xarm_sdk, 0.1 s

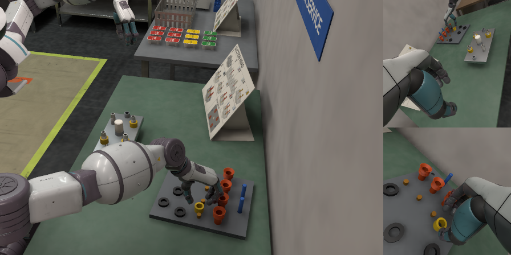R 872 -102 76, 0 0 -100, 97 26 0, 40, tips 21 28 153, 34 88 155, 9 88 154. L 452 579 303, 0 0 -100, -71 71 0, 50, tips 21 -23 153, 30 -93 155, 6 -94 154. Base. Camera 888 -952 981, -6 81 -59, 99 12 6
right.set_servo_cartesian([872.0, -102.4, 75.5, 179.8, 0.3, 104.8])
right.set_gripper_position(284)
right.move_thumb(21.1, 27.9, 153.0)
right.move_index(33.8, 88.1, 154.8)
right.move_middle(9.1, 88.0, 154.3)
left.set_servo_cartesian([452.3, 578.6, 303.2, -180.0, 0.2, -135.1])
left.set_gripper_position(356)
left.move_thumb(21.3, -23.0, 153.2)
left.move_index(29.7, -92.8, 154.6)
left.move_middle(6.0, -93.6, 154.3)
base.move(0.0, 0.0, 0.0)

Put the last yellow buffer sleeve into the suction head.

right.set_servo_cartesian([871.9, -102.4, 73.1, 179.7, 0.3, 104.8])
right.set_gripper_position(285)
right.move_thumb(21.0, 27.9, 153.1)
right.move_index(33.8, 88.6, 154.8)
right.move_middle(9.1, 88.5, 154.4)
left.set_servo_cartesian([452.4, 578.3, 303.0, -180.0, 0.2, -135.1])
left.set_gripper_position(352)
left.move_thumb(21.3, -23.1, 153.2)
left.move_index(29.7, -92.8, 154.7)
base.move(0.2, 0.1, 0.0)
